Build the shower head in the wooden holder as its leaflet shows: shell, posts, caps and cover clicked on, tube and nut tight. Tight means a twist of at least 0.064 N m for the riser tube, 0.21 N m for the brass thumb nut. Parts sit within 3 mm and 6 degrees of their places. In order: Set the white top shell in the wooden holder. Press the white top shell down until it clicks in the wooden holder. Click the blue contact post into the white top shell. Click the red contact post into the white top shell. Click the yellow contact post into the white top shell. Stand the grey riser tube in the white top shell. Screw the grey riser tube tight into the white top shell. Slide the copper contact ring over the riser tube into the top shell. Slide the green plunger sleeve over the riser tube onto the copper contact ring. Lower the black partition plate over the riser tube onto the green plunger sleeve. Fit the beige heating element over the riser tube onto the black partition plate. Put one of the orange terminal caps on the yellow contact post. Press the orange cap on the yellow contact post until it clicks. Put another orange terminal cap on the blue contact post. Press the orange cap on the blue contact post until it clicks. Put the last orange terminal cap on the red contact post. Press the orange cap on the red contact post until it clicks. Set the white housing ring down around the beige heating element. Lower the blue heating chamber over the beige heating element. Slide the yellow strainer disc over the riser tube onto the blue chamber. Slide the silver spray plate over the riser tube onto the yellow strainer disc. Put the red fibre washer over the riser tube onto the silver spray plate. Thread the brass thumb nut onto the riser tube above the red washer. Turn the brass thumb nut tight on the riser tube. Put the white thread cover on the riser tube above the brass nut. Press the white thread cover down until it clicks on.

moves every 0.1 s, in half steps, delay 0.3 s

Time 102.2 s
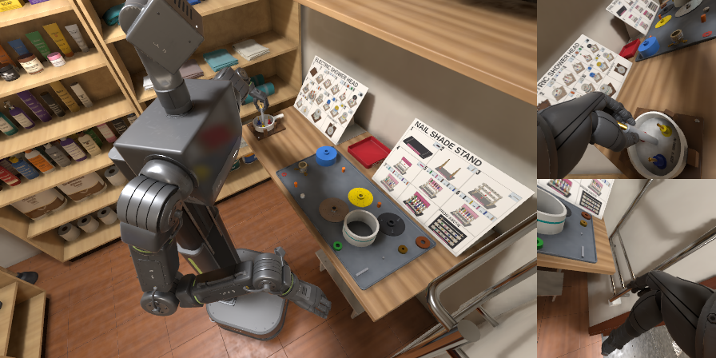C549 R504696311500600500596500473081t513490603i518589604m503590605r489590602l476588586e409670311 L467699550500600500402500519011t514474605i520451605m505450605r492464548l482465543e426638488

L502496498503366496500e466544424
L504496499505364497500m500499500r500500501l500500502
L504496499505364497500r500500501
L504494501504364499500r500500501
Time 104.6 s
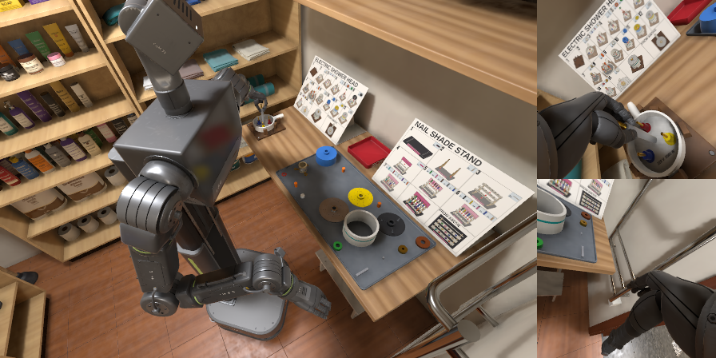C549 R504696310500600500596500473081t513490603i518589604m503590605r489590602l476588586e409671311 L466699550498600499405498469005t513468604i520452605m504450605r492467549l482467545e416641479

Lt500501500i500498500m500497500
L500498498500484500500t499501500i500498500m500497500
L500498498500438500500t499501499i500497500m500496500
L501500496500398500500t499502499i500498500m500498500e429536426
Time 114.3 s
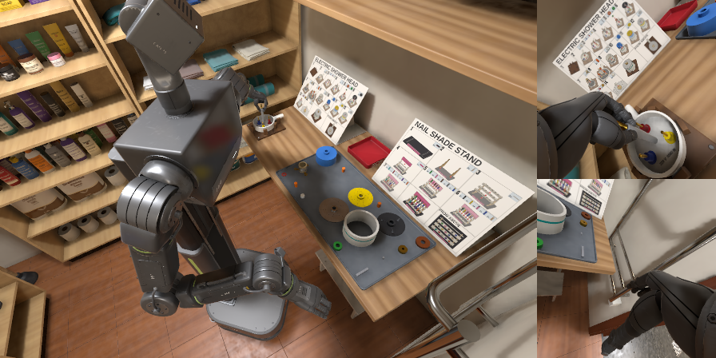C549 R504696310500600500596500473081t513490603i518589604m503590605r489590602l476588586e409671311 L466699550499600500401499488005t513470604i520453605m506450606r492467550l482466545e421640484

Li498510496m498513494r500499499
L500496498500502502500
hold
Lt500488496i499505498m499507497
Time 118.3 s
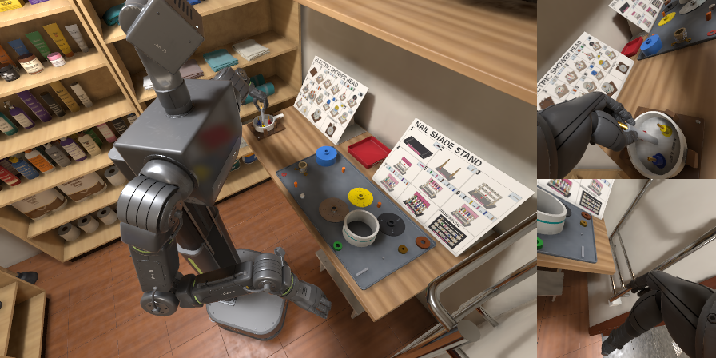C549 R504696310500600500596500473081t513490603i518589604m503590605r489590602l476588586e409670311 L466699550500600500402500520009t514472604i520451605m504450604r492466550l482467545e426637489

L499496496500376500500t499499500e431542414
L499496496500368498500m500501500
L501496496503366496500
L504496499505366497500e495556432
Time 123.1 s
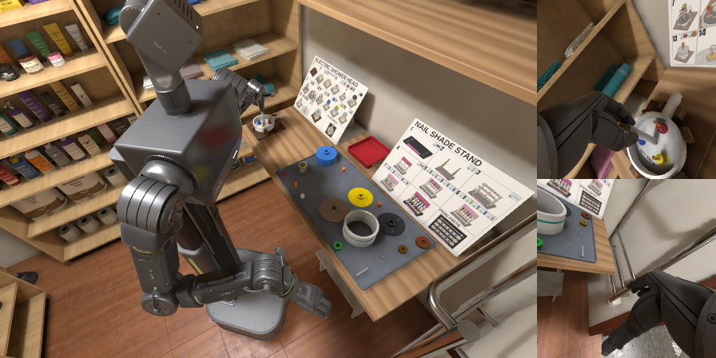C549 R504696310500600500596500473081t513490603i518589604m503590605r489590602l476588586e409671311 L467699550501600500512500401010t513472605i520451606m505449605r492467554l482467550e426660464

L498500498500504500500t503478490i497510495m499510494
L498500498500542500500t503477490i497511495m499511494r500500497l501500498e459478504
L498498500500584500500i497512495l501499498
L498498500500616500500i498513495m500511495r500500498
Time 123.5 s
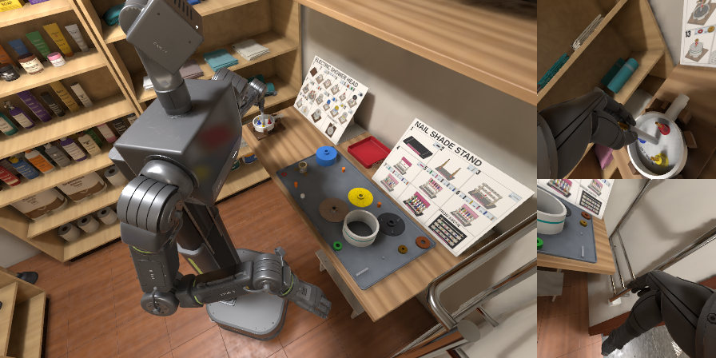C549 R504696310500600500596500473081t513490603i518589604m503590605r489590602l476588586e409671311 L467699550500600500519500402006t513470604i520452605m505451605r492466554l482467549e429661464

L496498499500630500500t502478490r500500498l500500498
L496498499500634498500i498512495r500500498l500500498e442422545
L496498499500634498500e478438551
L498498500501634496500r500500498l500500498
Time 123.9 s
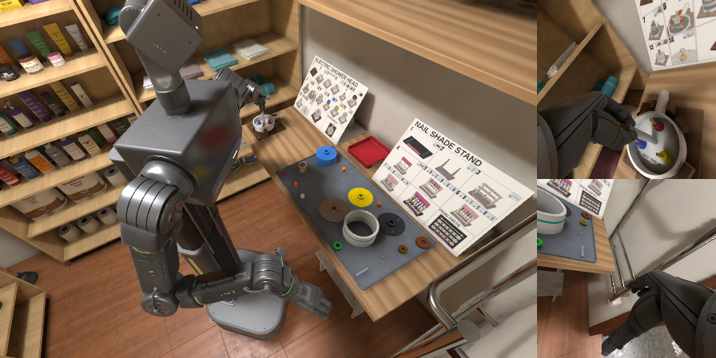C549 R503696310500600500596500473081t513490603i518589604m503590605r489590602l476588586e409671311 L467699550499600499463499407005t513469604i520454605m504451605r492466551l482466547e416652467

L500498502501634496500
L500498500501636496500
L502496500501630496500t501484494i498509497m501509496r500499499
L502496500501596496500t500494498i499503499m500503499r500499500
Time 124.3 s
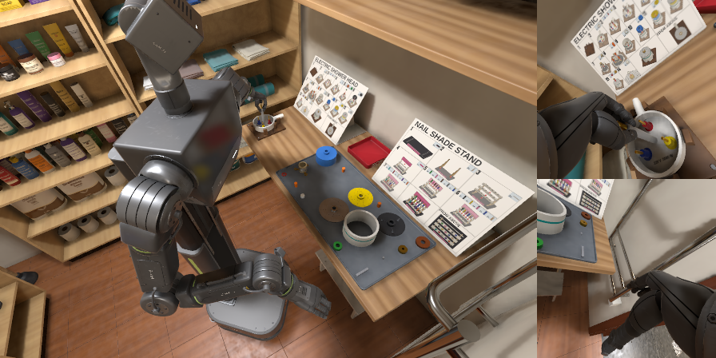C549 R504696310500600500596500473081t513490603i518589604m503590605r489590602l476588586e409670311 L466699550498600499413498451004t513469604i520453605m504451605r492466549l482466545e413644474

L502496500498556498500t500501500i500499500m500499500r500500501l500500501
L502496498t500501500
L502496498500502500500t499501500i500499500m500498500
L500498498500460500500t499501500i500498500m500497500
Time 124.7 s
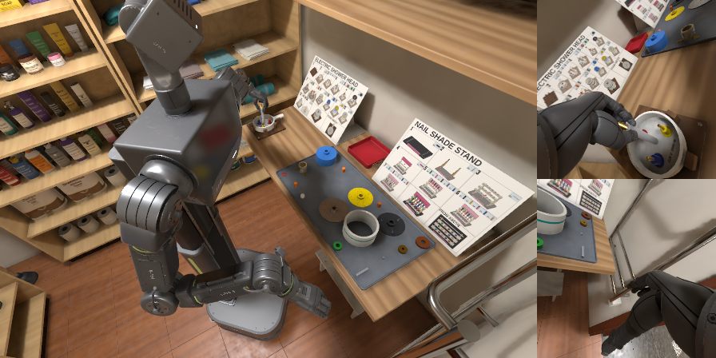C549 R504696310500600500596500473081t513490603i518589604m503590605r489590602l476588586e409670311 L466699550500600500401500515006t514470604i520452606m504451605r492466548l482466544e424638487

L500498498500418500500t499502499i500496499m499496500
L499498496500386500500t499502499m500498500e426540417
L499498496502372498500i500498500
L501496496502366498500i500498500r500500502l500500501e452540419
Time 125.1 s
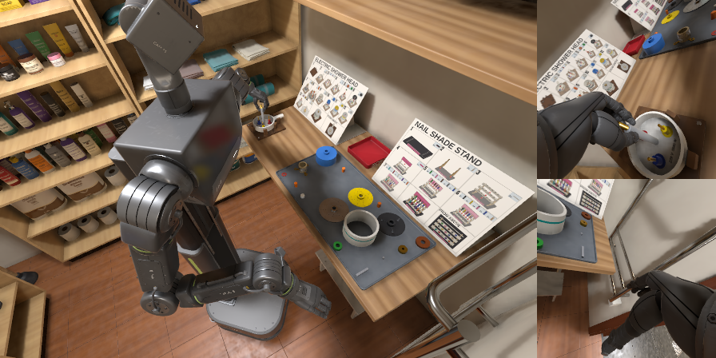C549 R504696311500600500596500473081t513490603i518589604m503590605r489590602l476588586e409670311 L467699550499600499400499501012t514473604i521449605m504447605r492466549l482466545e422639485

L505496497505366497500t500501501m501500500r500500504l500500502
L504496499505366497500l500500502
L504496501504364499500
L502496500504364499500r500500502l501501503
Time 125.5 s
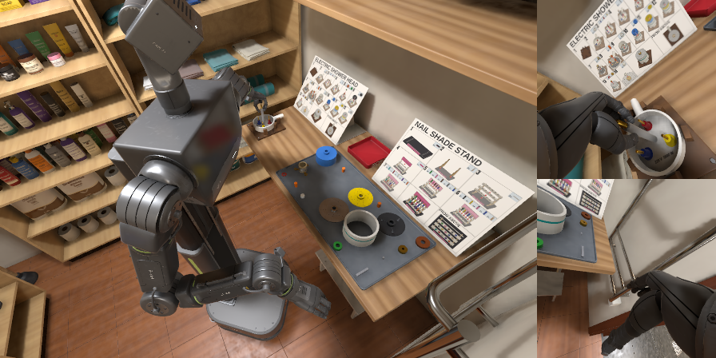C549 R503696310500600500596500473081t513490603i518589604m503590605r489590602l476588586e409670311 L466699550498600498420498440015t513474604i521447605m504447605r492466551l482466546e414644475

L502496500504370501500t499497500i499501501m501502500r500500502
L500496500504404501500t499495500i499503501m500505500
L500496500504444503500t500495500i500504500m500505500l500500501
L498498500502474502500t500495500i500506500m500505500
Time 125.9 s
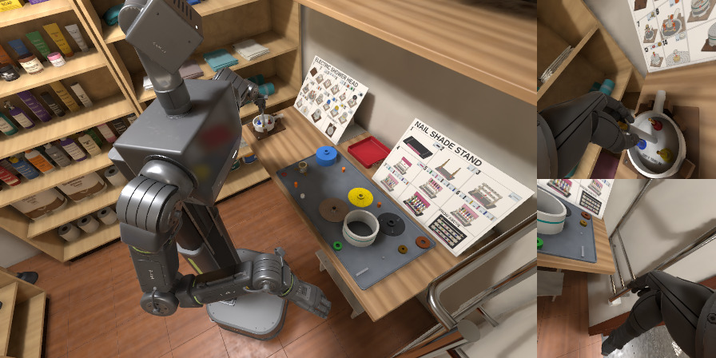C549 R504696310500600500596500473081t513490603i518589604m503590605r489590602l476588586e409670311 L467699550501600499493499400016t513475605i520446605m505447605r492466555l482467549e422658464

Lt500500499i500506500m500500499
L498500498500494502500t500500499i500506500m500499499
L498500498500504502500t501492498i499503499m500504499e491494505
L500500498500542500500t502483495i498506497m500509497r500500498l500500498
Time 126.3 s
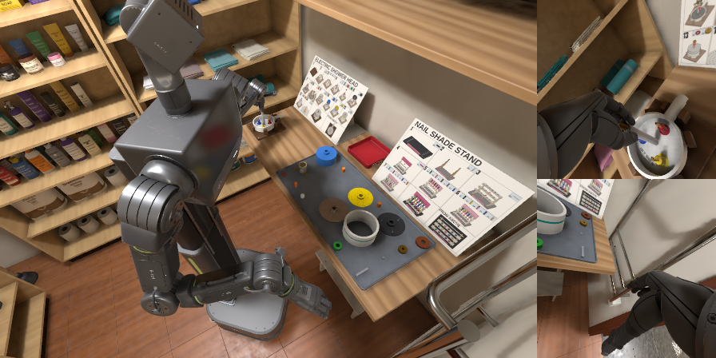C549 R504696310500600500596500473081t513490603i518589604m503590605r489590602l476588586e409670311 L467699550500600500518500402009t512472605i520451606m505450606r492466555l482467550e429661464

L498500498500584500500
L498498498500616500500t502482494i498507497r500500497l501500498
L498498498500630498500t502480493i498509497m499509496l501500498
L498498500498634498500t502479492i498510496m499511495r500500498e442424543
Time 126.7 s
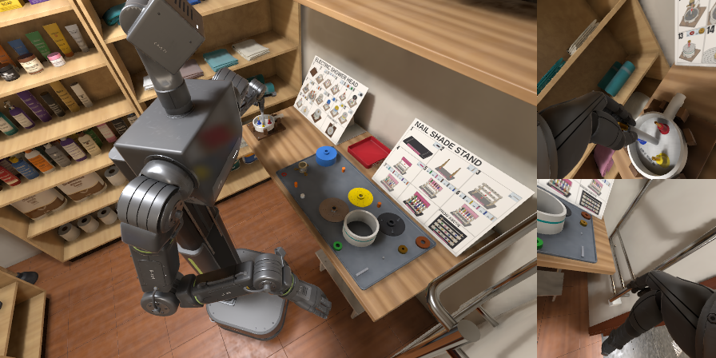C549 R504696310500600500596500473081t513490603i518589604m503590605r489590602l476588586e409671311 L467699550500600500507500400007t513471605i520452606m506451605r492466554l482467549e427660464

L498498500500634498500t502477490i498512495m499513494r500500498l500500498
L498498500500634498500i498513494r500500498l500500498e513458559
L500498500501634496500i498512495m499513493r500500498
L500498500501636496500r500500498l500500498
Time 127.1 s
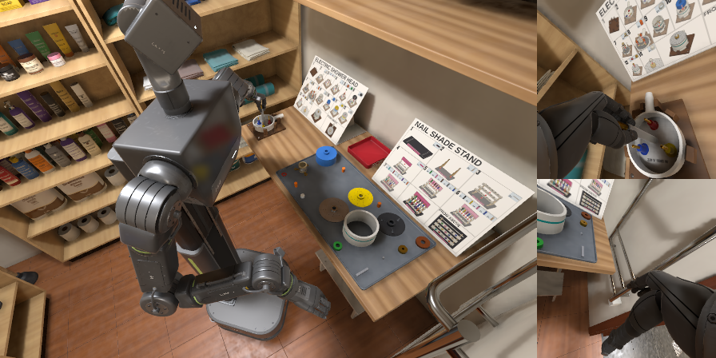C549 R503696310500600500596500473081t513490603i518589604m503590605r489590602l476588586e409671311 L467699550499600499438498422006t513469605i519452606m505451606r492466552l483467547e413648469

L502498500501630496500
L502496498501594496500
L502496498r499499499l500499499
hold
